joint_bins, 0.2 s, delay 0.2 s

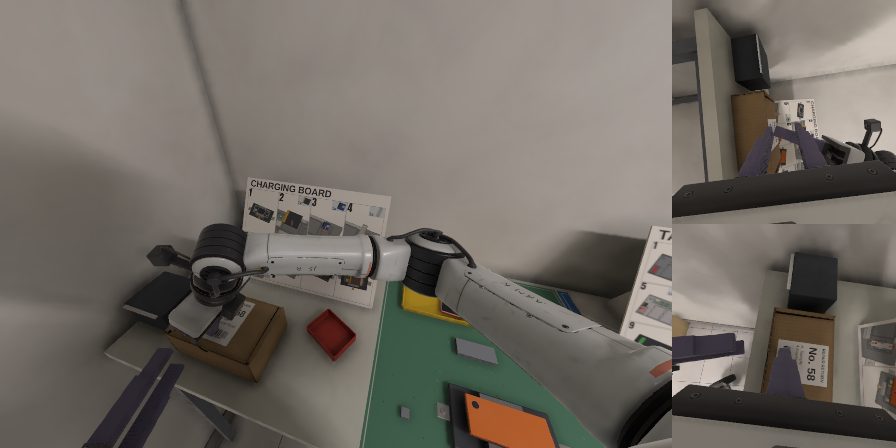R joints 73 4 -77 89 -119 78 28, 471 138 950, 25 35 -90, 81 -59 0, 0. L joints -41 22 -1 136 -123 6 49, 407 191 969, 94 -34 -5, 5 -1 100, 40. Torso joints 395. Base. Head -18 35. Camera 153 -26 1382, 78 -25 -57, -31 -95 0

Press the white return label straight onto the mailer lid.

128 128 128 129 128 128 128 0 128 127 128 128 128 129 128 80 128 128 128 128 128 128
